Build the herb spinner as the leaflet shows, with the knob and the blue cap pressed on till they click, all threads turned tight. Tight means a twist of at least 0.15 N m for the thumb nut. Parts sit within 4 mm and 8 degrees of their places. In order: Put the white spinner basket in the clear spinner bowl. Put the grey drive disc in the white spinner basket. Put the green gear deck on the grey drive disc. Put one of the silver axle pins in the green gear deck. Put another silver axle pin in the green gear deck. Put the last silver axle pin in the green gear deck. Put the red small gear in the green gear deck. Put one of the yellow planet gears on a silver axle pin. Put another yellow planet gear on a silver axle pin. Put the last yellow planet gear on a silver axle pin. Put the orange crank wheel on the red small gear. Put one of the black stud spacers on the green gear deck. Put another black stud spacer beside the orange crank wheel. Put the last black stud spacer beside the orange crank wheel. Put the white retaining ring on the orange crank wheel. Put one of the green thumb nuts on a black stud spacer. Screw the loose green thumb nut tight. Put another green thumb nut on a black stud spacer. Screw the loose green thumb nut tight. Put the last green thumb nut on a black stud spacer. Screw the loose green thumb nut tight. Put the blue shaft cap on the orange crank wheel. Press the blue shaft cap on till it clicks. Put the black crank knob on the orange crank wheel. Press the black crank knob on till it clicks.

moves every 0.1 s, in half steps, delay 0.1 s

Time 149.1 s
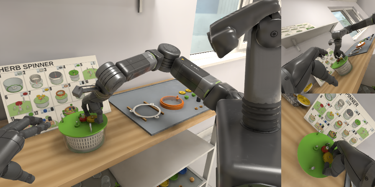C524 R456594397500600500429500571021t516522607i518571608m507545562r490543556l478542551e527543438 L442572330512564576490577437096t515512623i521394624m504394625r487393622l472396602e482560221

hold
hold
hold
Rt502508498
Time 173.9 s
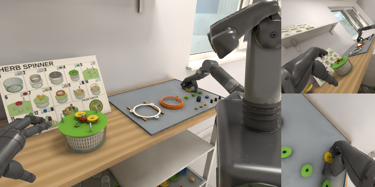C524 R580617524499600500428500569021t516522606i517571607m506544572r490540564l479539558e629595443 L443572330512564576490577436096t515512623i521394624m504394625r487393622l472396602e481560221

R502490498t501507498i501492498m500500497r500500497l501501497
R502476498m500500497r500500497
R497458496t501508498i501492498m500500497r500500497l501501498
R491448491m500500497r500500497l500500498
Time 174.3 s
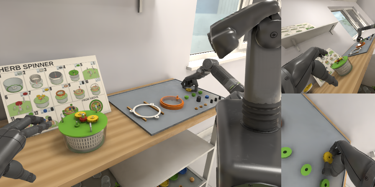C524 R580614524499600500428500569020t517522606i517571607m507544568r490540560l479540555e629593443 L443572330512564576489576436096t515512623i521394624m504394625r487393622l472396602e481560221

R483450484500498498500
R476460475500496498500m500500497r500501498l500500498
R459468460500492500500
R440476439500490500500e501508496
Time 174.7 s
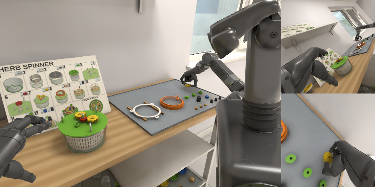C524 R575606519500600500426500567020t517522606i517571608m507544565r491541558l479540552e628591444 L443572330512564576490577436096t515512623i521394624m504394625r487393622l472396602e482560221

R423480423500488500500m500501498r499501499l500501499e499512496
R416480416500486500500e498504500
R414482416500486500500e495498505
R414482416500486500500r500501499l500501499e491492509
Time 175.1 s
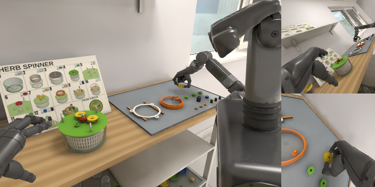C524 R559602503501600500420500560021t517522606i517571608m507545563r490541557l478541552e628592444 L443572330512564576490576436096t515512623i521394624m504394625r487393622l472396602e482560221

R416480418500486502500e484490515
R416480416498486502500
R416480416498486500500
R416482416498486500500
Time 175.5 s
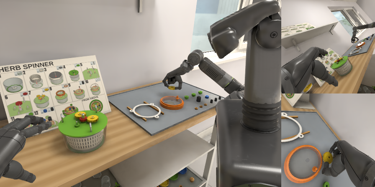C524 R544599489500600500416500554021t517522606i517571608m507545563r490542556l478542551e626590447 L443572330512564576490576436096t515512623i521394624m504394625r487393622l472396602e481560221

R416482416500488500500
R416482416500488500500e456468531
R416482418500486502500
R416480418498486502500
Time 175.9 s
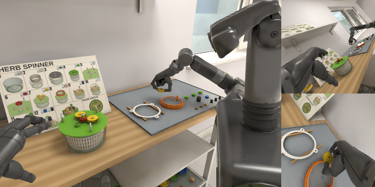C524 R524595470500600501411500545021t517522606i517571608m507545563r490542556l478542551e616581454 L442572330512564576490577437096t515512623i521394624m504394625r487393622l472396602e482559221

R416482416498486500500
R416482416500486500500
R418482416500486502500
R420480417500488502500
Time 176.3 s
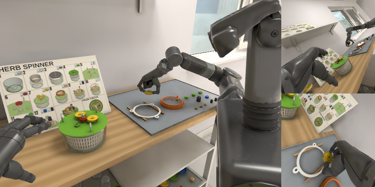C524 R509593456501600500407500537021t517522606i517571608m507545563r490542556l478542551e606573459 L442572330512564576490577436096t515512623i521394624m504394625r487393622l472396602e482560221

R420480417500488500500
R418480416500486500500
R418480414498486502500e405442501
R420480413498486502500e406440492
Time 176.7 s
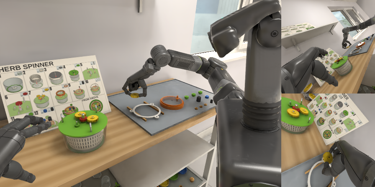C524 R492589439501600500404501528021t517522606i517571608m507545563r490542556l478542551e588561463 L442572330512564576490577436096t515512623i521394624m504394625r487393622l472396602e482560221

R422480413500486502500e402442485
R422482413500486500500e400450479
R424488413500488500500e399460473
R421490411498488502500e399462465
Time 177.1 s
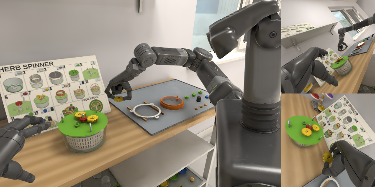C524 R476586422501600500402501519021t517522606i517571608m507545563r490542556l478542551e569550460 L442572330512564576490577437096t515512623i521394624m504394625r487393622l472396602e482560221

R422492413498486502500e404464458
R422494413500486502500
R422496413500486502500
R422496413500486502500
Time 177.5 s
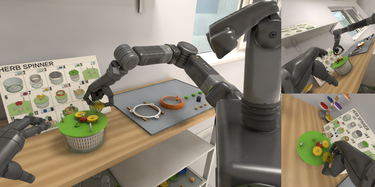C524 R459585404501600500400501509021t517522606i517571608m507545563r490542556l478542551e548542452 L442572330512564576490577436096t515512623i521394624m504394625r487393622l472396602e482560221

R431500424500488500500
R446504438500490502500e438496453
R463508459498494502500e461498468
R480512479
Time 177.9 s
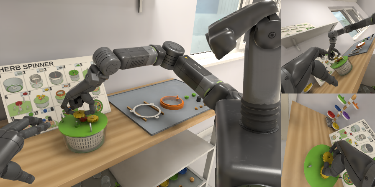C524 R445586389501600500400501501021t517522606i517571608m507545563r490542556l478542551e532541441 L442573330512564576490577437096t515512623i521394624m504394625r487393622l472396602e482560221

R495514493
R502514500
R502510502
hold
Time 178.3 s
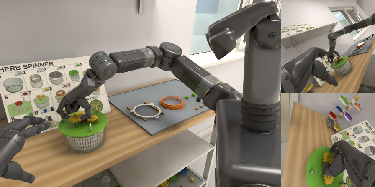C524 R444589387500600500400500501021t517522606i517571608m507545563r490542556l478542551e529541439 L442572330512564576490577437096t515512623i521394624m504394625r487393622l472396602e482560221

hold
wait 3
R505498503
R505498505
R505498503
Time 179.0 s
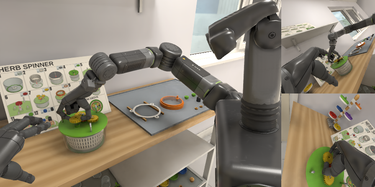C524 R444589388500600500400500501021t517522606i517571608m507545563r490542556l478542551e529542440 L442572330512564576490577437096t515512623i521394624m504394625r487393622l472396602e482560221

R504498501
hold
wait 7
R502502502
R500506502
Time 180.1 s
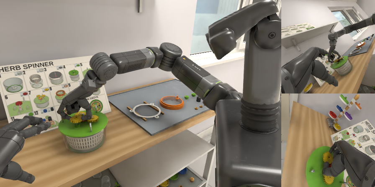C524 R444589388500600500400500501021t517522606i517571608m507545563r490542556l478542551e529542440 L442572330512564576490577437096t515512623i521394624m504394625r487393622l472396602e482560221

R500508502
R500508502
R502508500
R504510499
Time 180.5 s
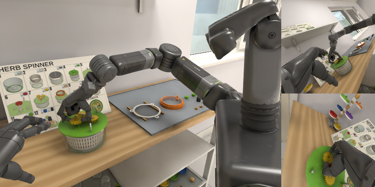C524 R444592388500600500400500501021t517522606i517571608m507545563r490542556l478542551e529543440 L442572330512564576490577437096t515512623i521394624m504394625r487393622l472396602e482560221

R504510501
R502510502
R502508502
R502508502
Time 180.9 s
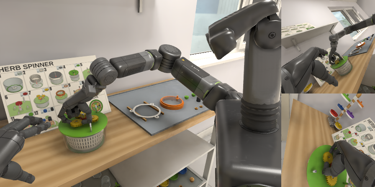C524 R444594388500600500400500501021t517522606i517571608m507545563r490542556l478542551e529544440 L442572330512564576490577437096t515512623i521394624m504394625r487393622l472396602e482560221

R502506502
hold
R502496502t499507498r500501500
hold
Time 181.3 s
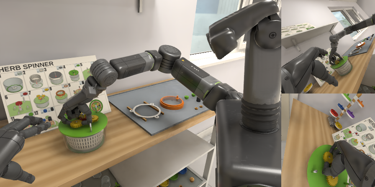C524 R444594388500600500400500501021t517522606i517571608m507545563r490542556l478542551e528545441 L442572330512564576490577437096t515512623i521394624m504394625r487393622l472396602e482560221

hold
hold
hold
hold
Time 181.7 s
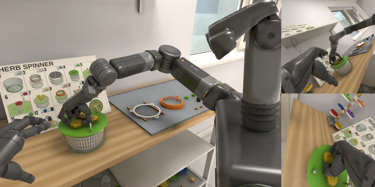C524 R444594388500600500400500501021t516522606i517571608m507545563r490543556l478542551e528544440 L442572330512564576490577437096t515512623i521394624m504394625r487393622l472396602e482560221

Rt500504499i501495499
R502496502t500501500i500499500
Rt500499500i500501500
Rt500498500i500501500
Rt500497500i500502500
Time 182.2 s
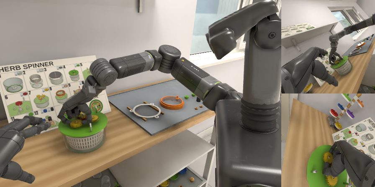C524 R444594388500600500400500501022t516522607i517572608m507545563r490543556l478542551e528544440 L442572330512564576490577437096t515512623i521394624m504394625r487393622l472396602e482560221

Rt500497500i500502500
R504494501t499497500i499503499
R504490501t500498500m500499505r500499502l500498504
R502480500m500499506r500498506l500499503
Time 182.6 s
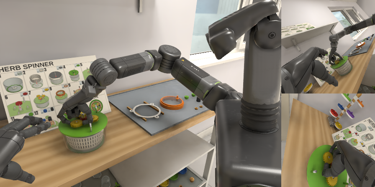C524 R444594388500600500400500501027t516518607i516575608m507545563r490543556l478542551e529544441 L442572330512564576490577437096t515512623i521394624m504394625r487393622l472396602e482560221

R502468500i500501500m500500506r500499504l501498505
R502452500m500500506l500500503
R502442502m500500505r500500502l500500503
R502444502l500500502
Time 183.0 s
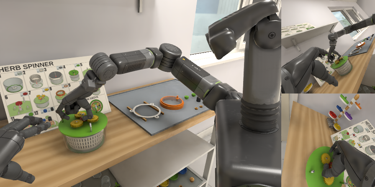C524 R444587388500600500400500501028t516517607i516576607m507544572r490541561l478540556e529541439 L442572330512564576490577437096t515512623i521394624m504394625r487393622l472396602e482560221

R502458502m500500502r500500502
R504476499r500500502l501500501
Rr500500502l501500501
Rr500500502
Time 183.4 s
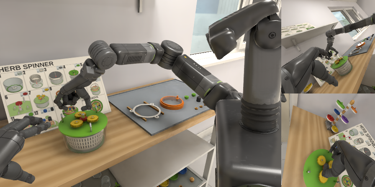C524 R444579388500600500400500501028t516517607i516577607m507544574r490541564l478540558e529539439 L442572330512564576490577437096t515512623i521394624m504394625r487393622l472396602e482560221

Rl500499501
Rr500499501
Rt500499501i500502501m500500501
Rt501491509i500514505m499503511r500499505l500500501
Rt501475513i501534506m498527535r498509529l501500515
